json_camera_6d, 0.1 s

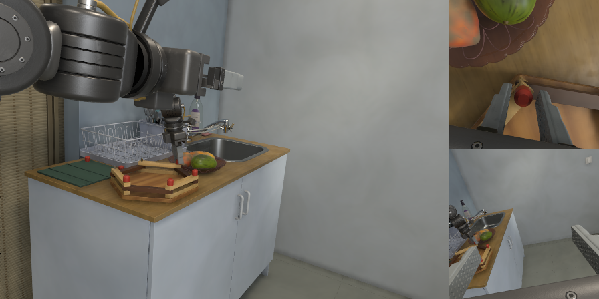R -39 -101 501, 41 -9 91, 90 19 -39, 110. L -179 38 1398, 9 94 33, 48 25 -84, 30. Base. Camera 1311, 9 -97 -24
{"right": {"position": [-0.039, -0.101, 0.501], "rotation": [0.132, -0.978, -0.161, 0.901, 0.186, -0.392], "gripper": 0.110}, "left": {"position": [-0.179, 0.038, 1.398], "rotation": [0.874, -0.233, 0.426, 0.477, 0.249, -0.843], "gripper": 0.030}, "base": [0.000, 0.000, 0.000]}

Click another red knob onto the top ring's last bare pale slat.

{"right": {"position": [-0.039, -0.102, 0.501], "rotation": [0.131, -0.978, -0.161, 0.901, 0.185, -0.392], "gripper": 0.110}, "left": {"position": [-0.180, 0.037, 1.398], "rotation": [0.874, -0.233, 0.426, 0.478, 0.248, -0.843], "gripper": 0.000}, "base": [0.000, 0.000, 0.000]}
